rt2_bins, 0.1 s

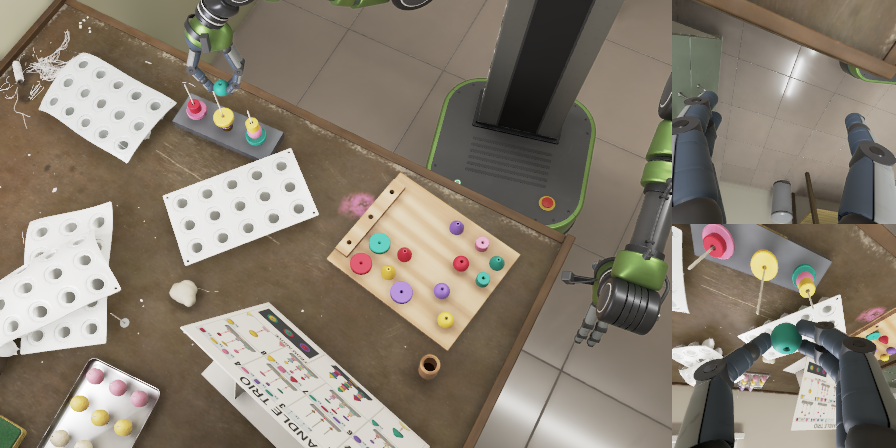R 415 -642 214, 35 11 -93, -28 96 1, 24, tips 0 -20 145, 12 21 147, -12 21 146. L 627 163 94, 0 0 -100, -100 0 0, 126, tips 0 75 145, 12 -74 147, -12 -74 147. Camera 1074 -136 1357, -35 -16 -92, -28 96 -6

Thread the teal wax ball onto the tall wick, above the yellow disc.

0 127 124 128 128 128 126 238 128 128 128 128 128 128 128 128 128 128 128 128 128 128 128 0 128 128 128 128 128 128 128 128 128
